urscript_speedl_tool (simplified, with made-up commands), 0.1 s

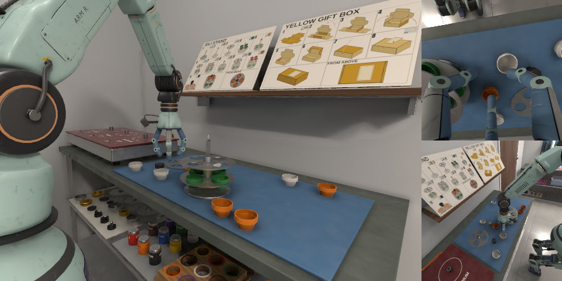R -143 183 781, 0 100 -1, -15 1 99, 62, tips 0 -39 147, 34 19 147, -34 19 146. Base. Camera 291, 0 17 99, 100 -2 0

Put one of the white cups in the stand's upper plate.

speedl(in_tool([0.085, 0.071, 0.108, 0.00, 0.00, 0.00]), a=5)
rq_move(143)
set_thumb([0.000, 0.000, 0.000])
set_index([0.000, 0.000, 0.000])
set_middle([0.000, 0.000, 0.000])
set_base([0.000, 0.000, 0.00])
